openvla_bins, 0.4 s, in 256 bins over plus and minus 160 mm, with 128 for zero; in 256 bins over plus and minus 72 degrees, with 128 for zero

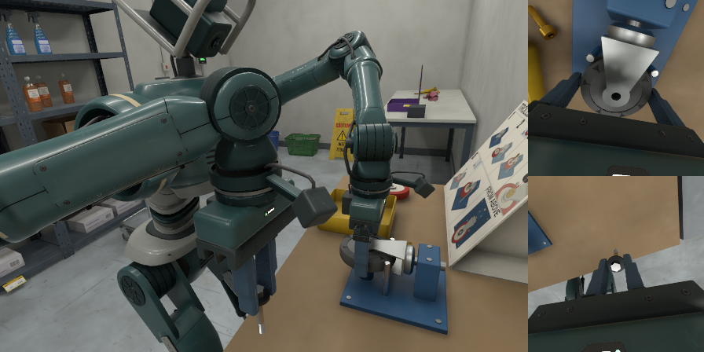R -7 130 355, 8 93 35, -56 33 -76, 25. L 192 140 591, 7 93 36, -44 35 -83, 106. Base. Camera 419, -7 -93 -35

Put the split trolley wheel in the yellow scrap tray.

128 128 128 128 128 128 0 126 128 129 128 128 128 197 128 128 128
